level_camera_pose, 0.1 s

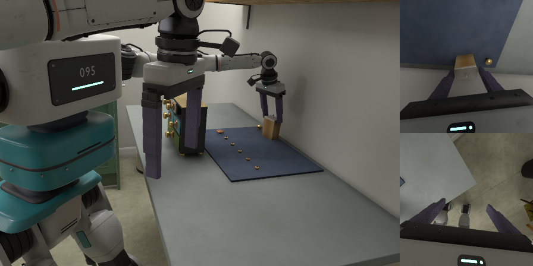R -32 236 500, 0 100 0, -41 0 -91, 128. L 339 397 1266, 25 96 16, -52 0 85, 75. Base. Camera 497, 2 36 93, 100 -6 0
R492559375500600500459500409128 L585599566525596516448500585075 B500500500

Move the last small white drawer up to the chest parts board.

L585600566525596515448500585075
